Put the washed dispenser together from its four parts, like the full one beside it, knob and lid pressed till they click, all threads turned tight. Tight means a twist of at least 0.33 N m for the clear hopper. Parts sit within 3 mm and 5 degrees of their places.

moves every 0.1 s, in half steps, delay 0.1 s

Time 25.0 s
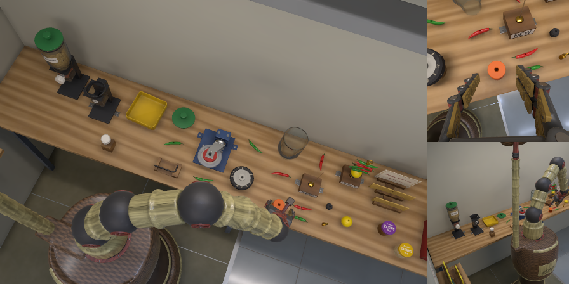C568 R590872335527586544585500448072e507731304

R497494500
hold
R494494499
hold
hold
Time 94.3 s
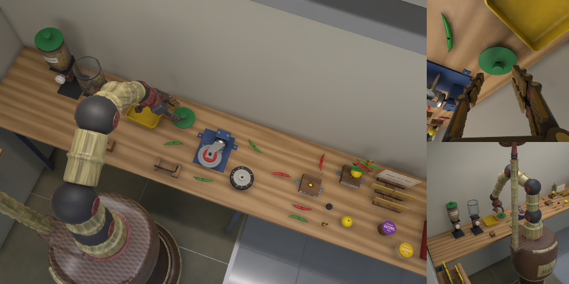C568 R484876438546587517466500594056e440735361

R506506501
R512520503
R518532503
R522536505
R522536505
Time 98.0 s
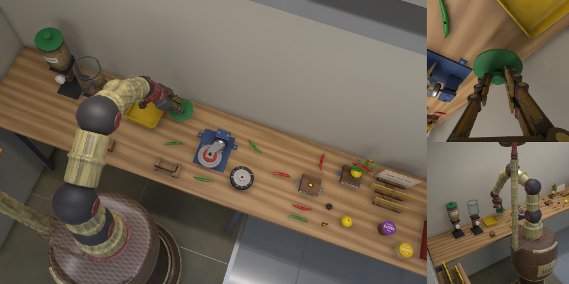C568 R486864442545587520461499592028e440728356

R457396501500484500500
R454398501500482500500
R450398502500480500500
R444400501500480500500
R442404501500478500500
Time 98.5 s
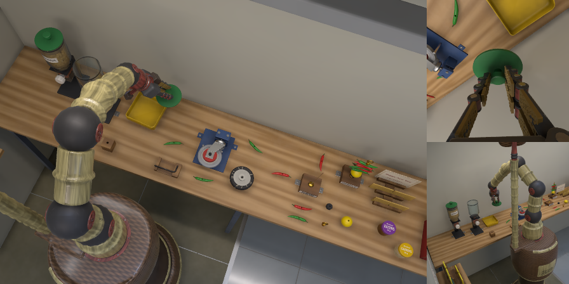C568 R473837442541586528446499584028e433714340

R437406502498476501500
R436406503498476501500
R433408503500474500500
R429412501500472500500
R426416500498472501500
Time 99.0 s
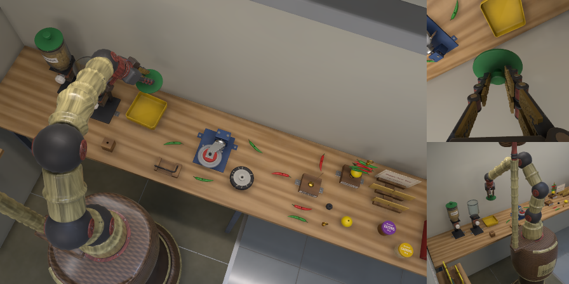C568 R455813443534586537427499569028e428705324

R422418501498470501500
R418420504501468502500
R413426503501468502500
R410432503500466500500
R404442502498464501500
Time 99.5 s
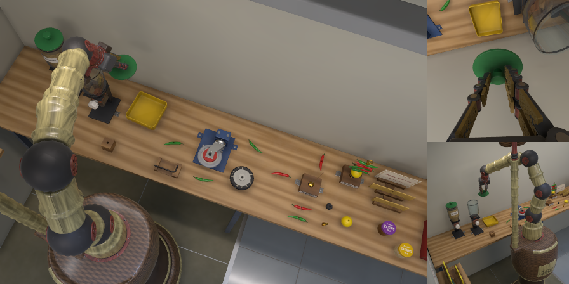C568 R432793444522586545411500545028e427701314

R400454503498462501500
R397480503498460501500
R398506505498460501500
R425532512500470503500
R455544518501482502500
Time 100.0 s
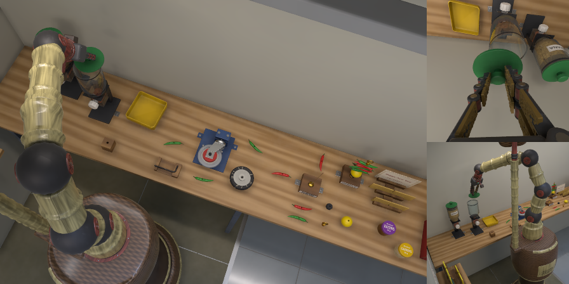C568 R406791446507587549401500514028e425701315

R480532513
R494506502500496500500
R501494494
hold
hold
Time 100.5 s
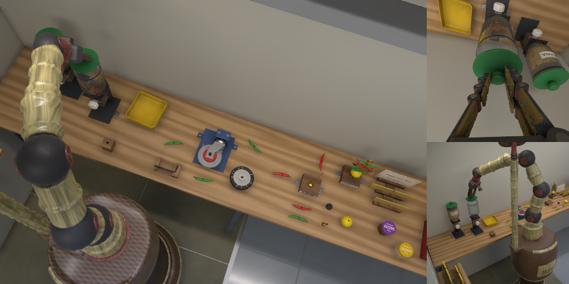C568 R404796448505587549400500509028e424701318

hold
R500496500
hold
R500496497
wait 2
R502510493498500501500
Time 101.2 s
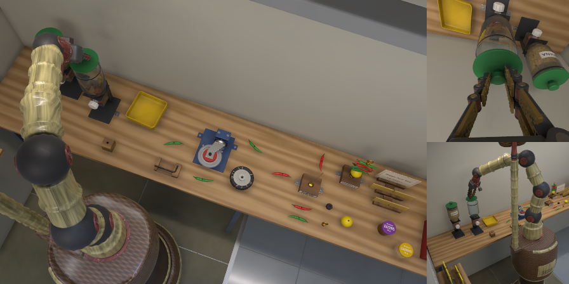C568 R403796449505587549400500509028e424701319

R502522493
R502524493
R502520493498500501500
R502516493
R502516496
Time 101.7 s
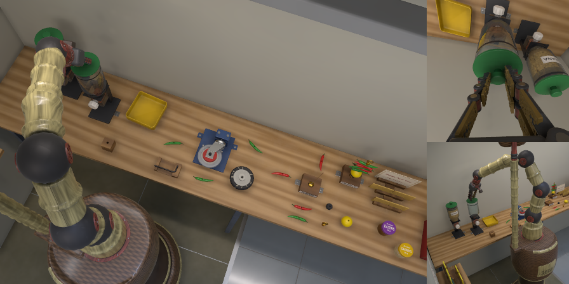C568 R404802448504588548400499509028e424702320

R502518496
R500518497
R499524496
R500534497
R500542497
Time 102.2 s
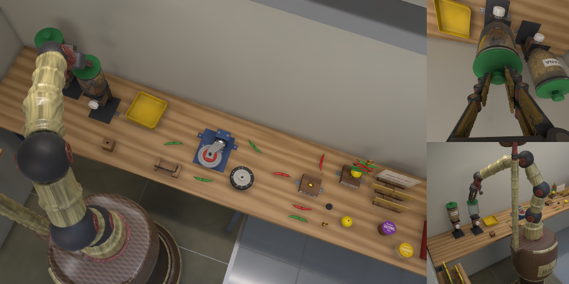C568 R404804448504587549400500510028e423703321

R500550497
R500552497
hold
hold
R500536497
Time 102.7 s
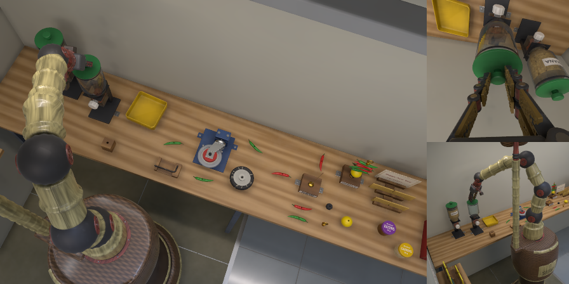C568 R404804448504586551400499509028e423703321

R502520496492500499500
R502506496
R501492494
R501490494
hold
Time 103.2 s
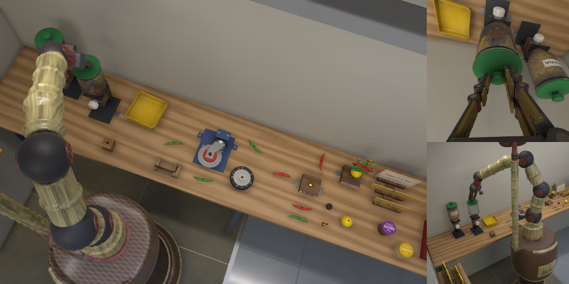C568 R404804448504588548400500509028e424703321

hold
R501490494500500500526
hold
hold
hold
hold
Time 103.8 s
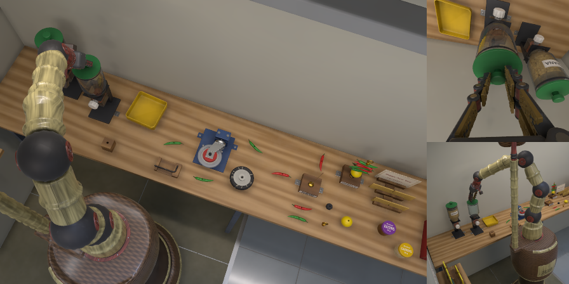C568 R404804448504588548400500509033e424702320

hold
hold
hold
R501484492
R499460480
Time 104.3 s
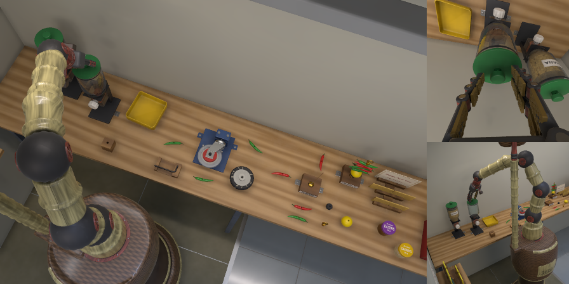C568 R403803448504588547400500509054e424702320

R499438470
R498424463
R499418460
R498416463
R499424467
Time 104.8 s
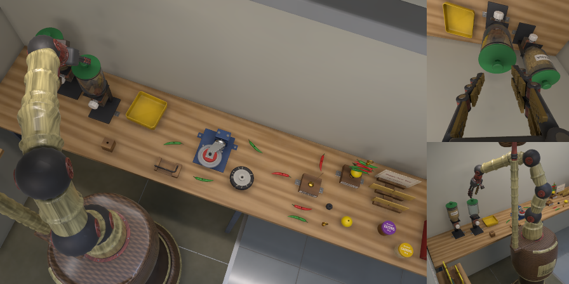C568 R403785439504588548400499509054e427699307

R499438473
R499458483
R500482490
hold
hold
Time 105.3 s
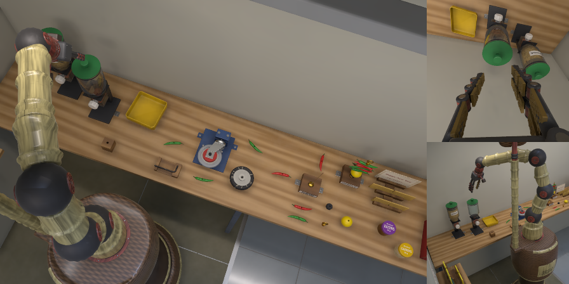C568 R402774434504588548400500509054e428699302

R502496496
hold
hold
R503494495
R503494495
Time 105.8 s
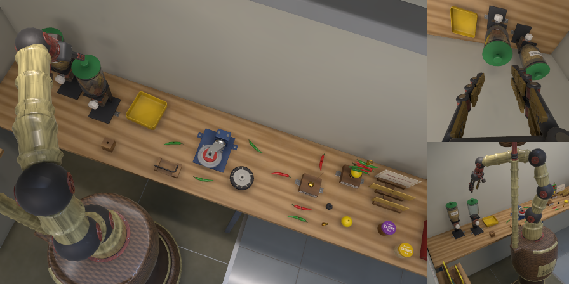C568 R402774434504588547400500509054e428698302

hold
hold
hold
hold
hold
